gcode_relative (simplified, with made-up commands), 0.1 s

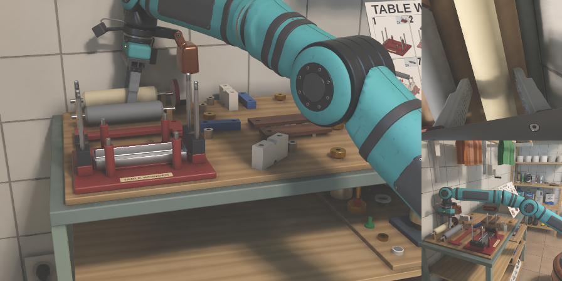R 1071 350 816, 2 19 -98, 99 -10 0, 54. Camera -106 592 1149, 88 -32 -35, -35 -94 -1

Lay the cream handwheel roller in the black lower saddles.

G91 G1 X0.1 Y0.1 Z-0.3 A0.0 B0.0 C0.0 S34.4
